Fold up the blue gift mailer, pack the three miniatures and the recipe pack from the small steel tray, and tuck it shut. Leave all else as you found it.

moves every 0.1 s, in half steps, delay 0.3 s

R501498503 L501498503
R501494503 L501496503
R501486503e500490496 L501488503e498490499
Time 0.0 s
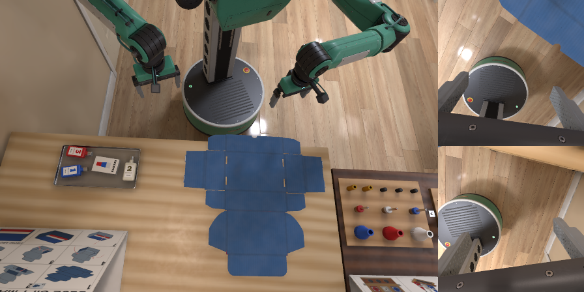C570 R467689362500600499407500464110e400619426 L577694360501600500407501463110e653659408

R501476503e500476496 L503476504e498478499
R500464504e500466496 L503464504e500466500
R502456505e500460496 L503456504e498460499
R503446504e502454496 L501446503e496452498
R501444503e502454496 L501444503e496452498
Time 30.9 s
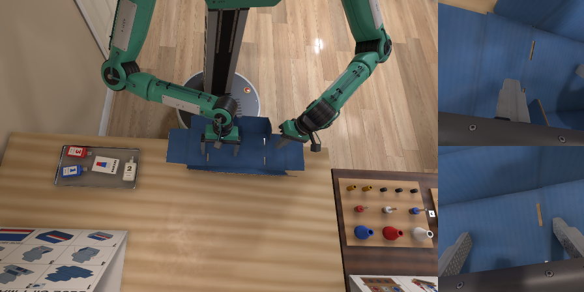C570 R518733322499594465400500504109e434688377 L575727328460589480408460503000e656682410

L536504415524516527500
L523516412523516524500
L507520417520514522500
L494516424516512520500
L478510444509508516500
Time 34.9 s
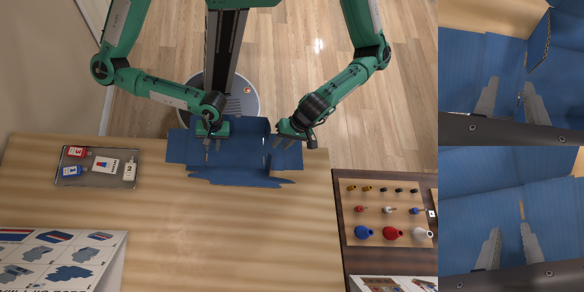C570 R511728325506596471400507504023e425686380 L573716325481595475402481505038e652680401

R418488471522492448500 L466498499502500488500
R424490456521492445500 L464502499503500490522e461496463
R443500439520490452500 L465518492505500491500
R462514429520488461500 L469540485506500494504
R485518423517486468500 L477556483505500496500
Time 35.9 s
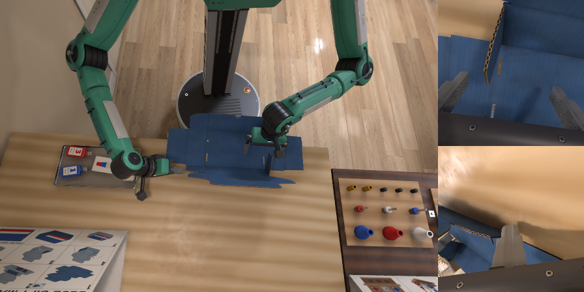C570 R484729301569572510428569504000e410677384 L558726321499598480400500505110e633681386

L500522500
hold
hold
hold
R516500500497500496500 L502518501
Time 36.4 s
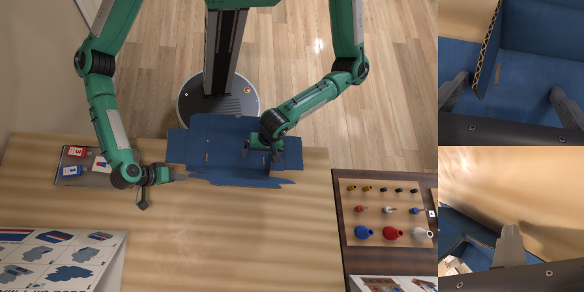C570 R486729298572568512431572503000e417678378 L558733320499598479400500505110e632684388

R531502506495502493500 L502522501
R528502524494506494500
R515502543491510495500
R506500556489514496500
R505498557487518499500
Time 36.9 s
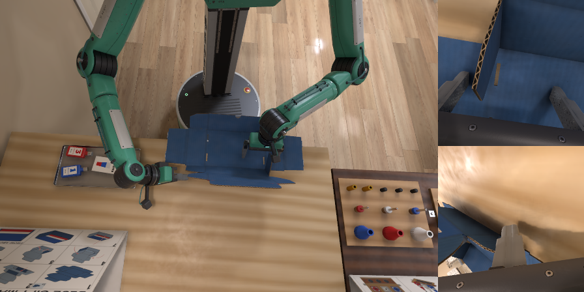C570 R490730299574566510433574502000e418679379 L558733320499598479400500505110e631684388

R509490553481522501500
R516480545477526501500
R526474540476528507500
R536474534476526514500
R547478526483516527500
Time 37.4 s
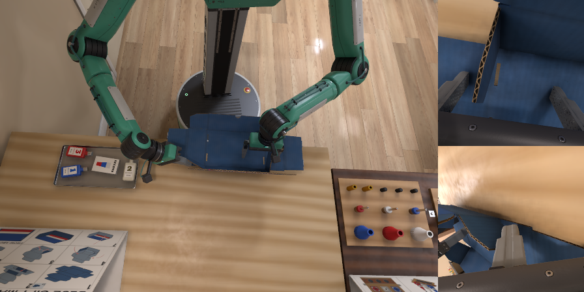C570 R492728312574566489434575503000e406682396 L558733320499598479400500505110e631684388

R552488517492508539500
R554496502494506547500
R553502495493504549500
R550506489492504548500
R546512482490506543500
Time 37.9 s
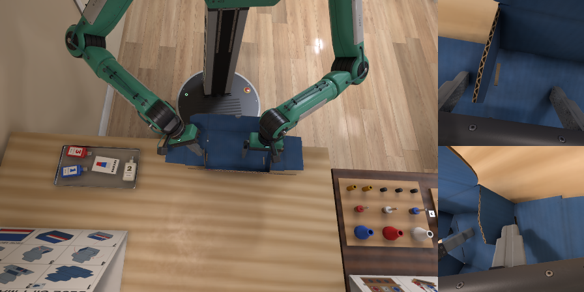C570 R503724319554578467419558503000e404682401 L558733320499598479400500505110e631684388

R537518475487506532500
R526520473487504520500
R515522474489502512500
R509520475490502506500
R503514486
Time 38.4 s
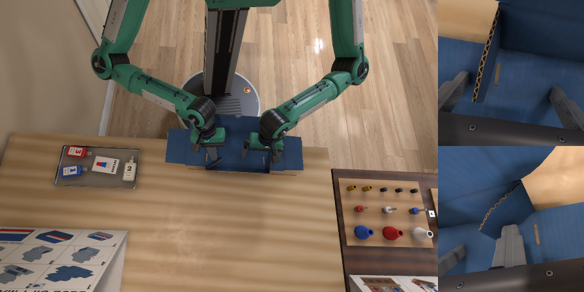C570 R514727314522588458404526504000e423690387 L558733320499598479400500505110e631684388

R499504497
R495490513505498498500
R489478528515496494500
R473472536527492488500
R456470535535490483500
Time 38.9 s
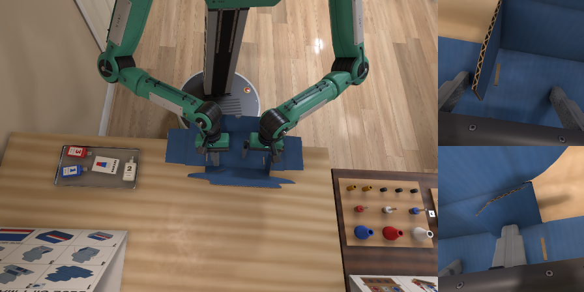C570 R516730311518586453403523504000e428692386 L558733320499598479400500505110e631684388

R442472527528492486500
R434480521517496494500
R440500526
R451520535499500502500
R460532547493502505500e456488547
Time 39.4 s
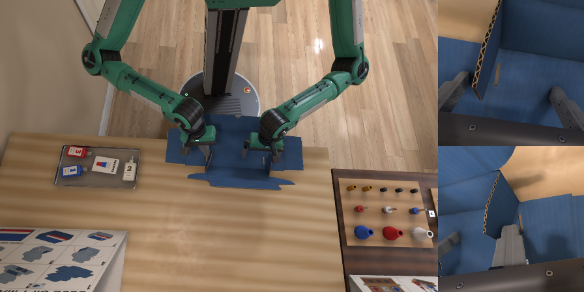C570 R505723319530592474405532504000e417686388 L558733320499598479400500505110e631684388

R466532554487502507500
R469514556469504506500
R470494554450506507500
R474478552442504507500
R476476551443504507500
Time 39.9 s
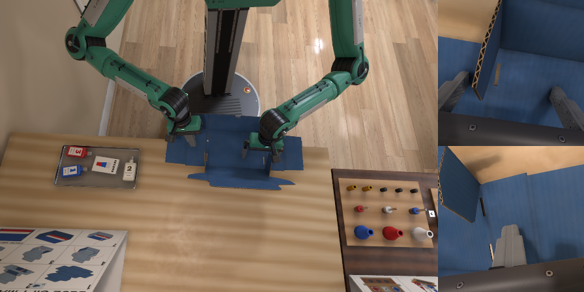C570 R493728330527591468404529503000e405682399 L558733320499598479400500505110e631684388

R476492555459504507500
R475512562476506510500
R482524565491508513500
R494524568498508512500
R514516562500506509500e520522538
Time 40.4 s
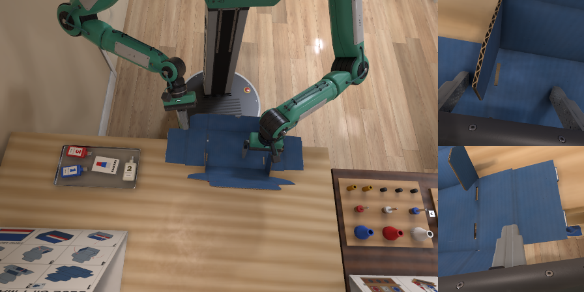C570 R486725345519571432403522495000e395680424 L558733320499598479400500505110e631684388

R531508551501504507500
R546502521
R550500489500500500500
R531504460500498496500
R510504441499496493500
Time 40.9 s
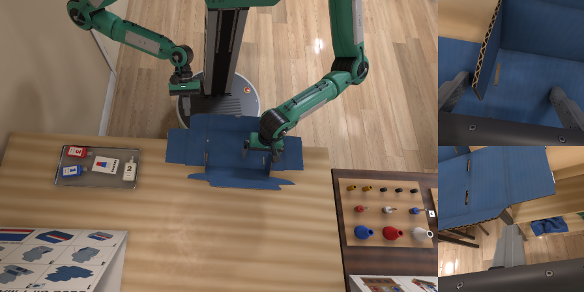C570 R489729361509570429401513500000e398684436 L558733320499598479400500505110e631684388

R503494437501492489500
R510480444502488485500e481480451
R527470451499484486500e488484448
R541468459499484490500
R554474468501486498500
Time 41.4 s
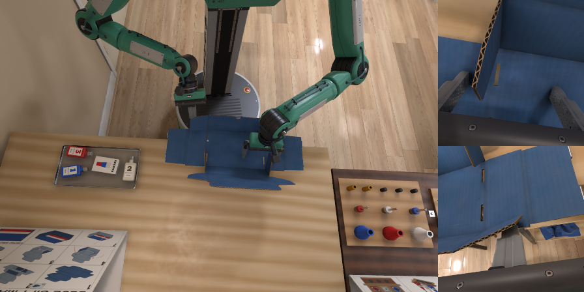C570 R494729349517570430402519496000e404689431 L558733320499598479400500505110e631684388

R562484479504490505500
R564500492513496509500
R562512504518500512500
R550520516517502511500e564534471
R536526527510502508500e543524492
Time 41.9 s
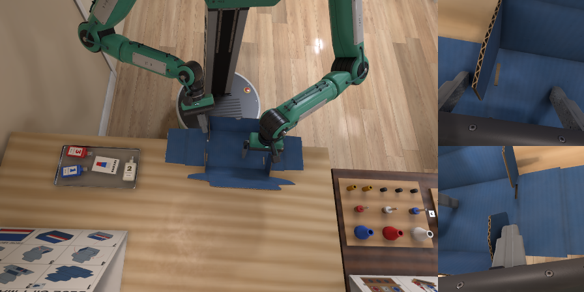C570 R507723340527570434404523486000e408691417 L558733320499598479400500505110e631684388

R522526530504502505500
R512522527504502502500
R505514516
R502506505
R499494490500500500500
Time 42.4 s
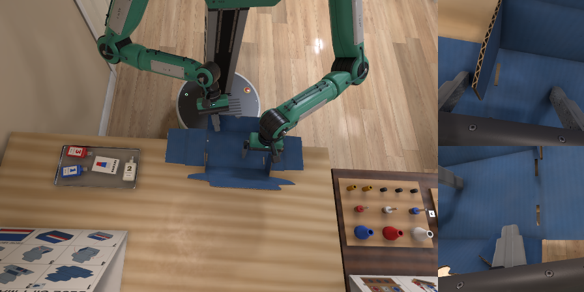C570 R517729345520578441402517489000e421699413 L558733320499598479400500505110e631684388

R490482476496500498500
R476470469491498495500
R460466469489496491500
R447472468491496491500
R441486470502498492500e436450492
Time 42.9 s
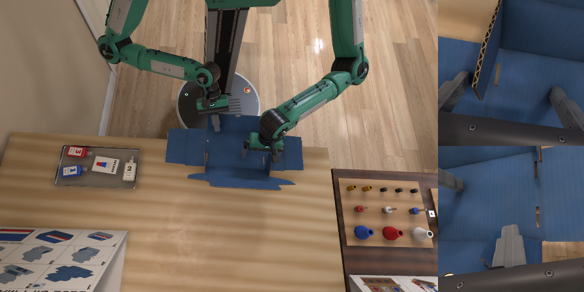C570 R516727343521577440402518489000e422699413 L558733320499598479400500505110e631684388

R447502471525502496500e453454465
R458512472547504498500
R474518477556502499500
R486520483556502499500
R494520490550502500500
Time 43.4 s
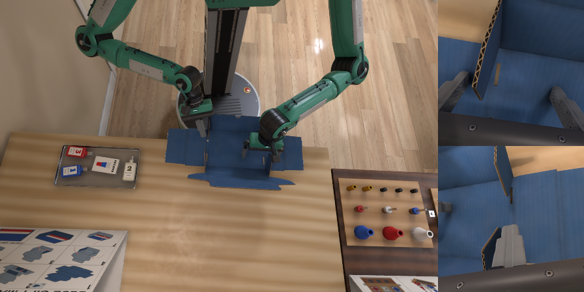C570 R502723335526580446404525490000e408689410 L558733320499598479400500505110e631684388

R498516495541502500500
R499510497523502499500
hold
hold
hold
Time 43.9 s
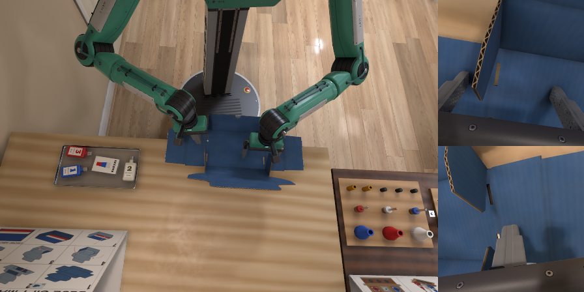C570 R499728332527595484404528504000e411686396 L558733320499598479400500505110e631684388

R494486494498480508513
R488472489496460516521
R484458487493440521500
R488452493491424525523
R495452502491418525500
R502456508495418522527
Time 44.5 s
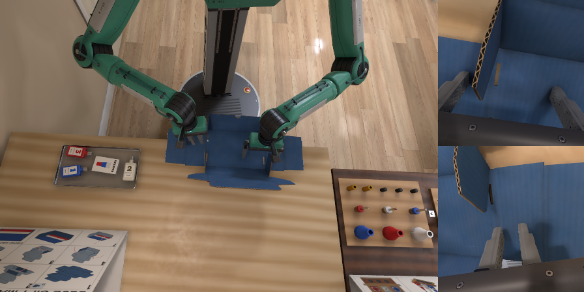C570 R498725331524596487403522491021e411683392 L558733320499598479400500505110e631684388

R506462515497420521500
R509470516501420519528
R520478518502420517500
R531484519506422515516
R536490518507434513500
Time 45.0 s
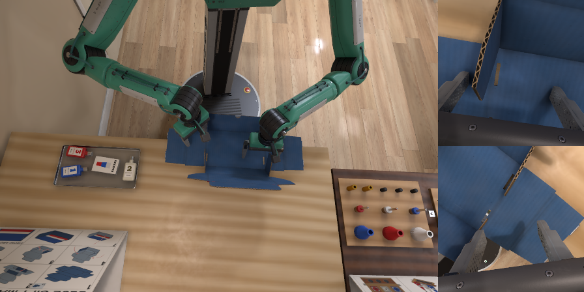C570 R497714332510599492431501427069e410673378 L558733320499598479400500505110e631684388

R534496512504450509504
R524504506497468505500
R514512503489484503500
R506516501481494501500
R503514499478498499500
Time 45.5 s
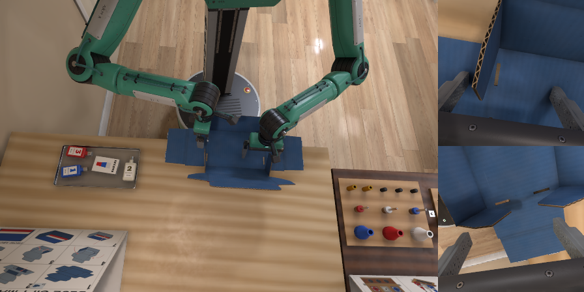C570 R504710336500600499488499401110e418669368 L558733320499598479400500505110e631684388

R500510491484500500500
R499506481491500500500
R500508475
R500510475497502501500
R499512477495502502500
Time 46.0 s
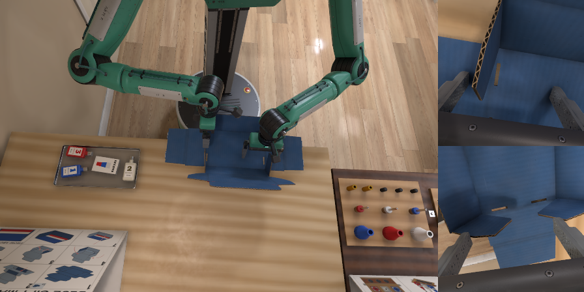C570 R506713336499599485496485401110e418670368 L558733320499598479400500505110e631684388

R499512477493500501500
R496512477490500501500
R496514477488500500500
R498518478
R497520480
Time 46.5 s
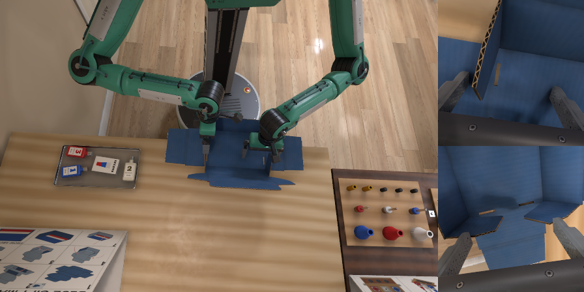C570 R506713330499598483496483402109e419669367 L558733320499598479400500505110e631684388

R498524483506500501500
R500524488516500500490
R509524500513500501500
R518520510506500501482
R522522514506500501500
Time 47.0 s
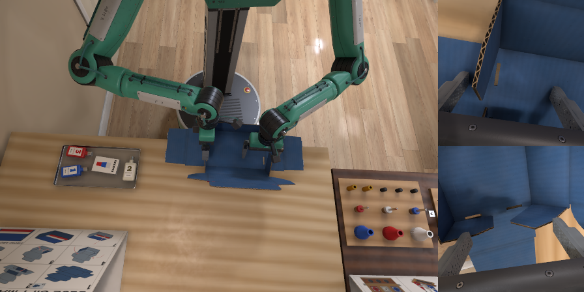C570 R506715324500598481496481402109e420669366 L558733320499598479400500505110e631684388

R522524514509500500495
R518528517512500500500
R514530517513502501489
R507536516516502500500
R503536511516502500500
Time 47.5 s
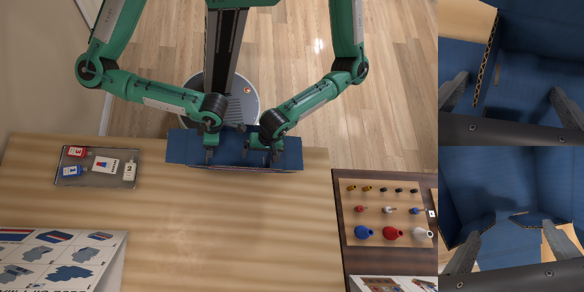C570 R510716326500599489496489401083e424670364 L558733320499598479400500505110e631684388

R498534508
R493532505508502502500
hold
hold
R490530501504500502500 L502506501
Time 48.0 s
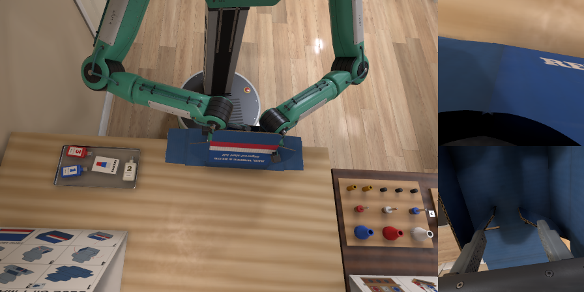C570 R513718328501600498496498400070e427672364 L558733320499598478400500505110e631684388

L501486498
R490530501 L501458498
L498430499497500501500e511476483
L495412504493500501500e514472483
L491404509488500500483e512474482
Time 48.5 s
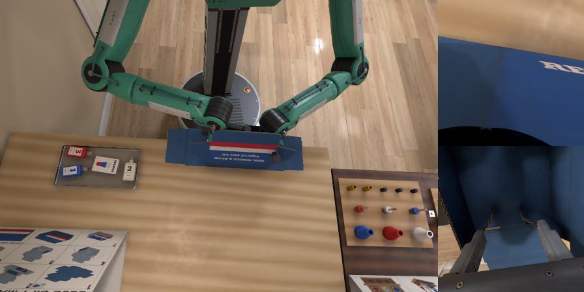C570 R513718329501600498496498400069e427672364 L558733320499598479400500505110e631684387

L488410505486500501500
L488426500487500502467
L489444496491500504500
L489460494493500505472
L491464491490500506500
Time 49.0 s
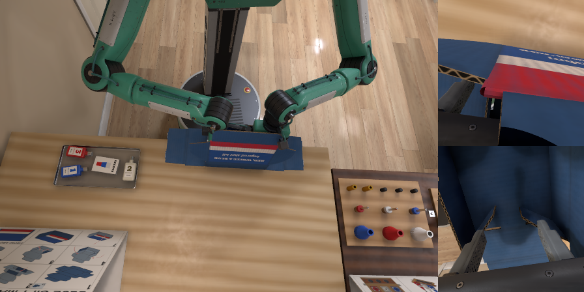C570 R514718329501600498496498400070e427672364 L557711321498596472400499504093e634678383

L493462484486500508477
L490460469484498509500
L489460453481498510495
L490470440478498506500
L494484437477498504500
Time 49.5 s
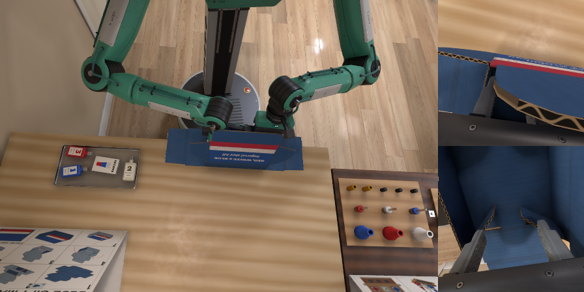C570 R514718329501600498496498400070e427672364 L555698319493592462400494505025e635676382

L494496444480498503500
L497504460486498501480
L498502492499500502500
L501498528511502501500e509494500
L508502559510502499500
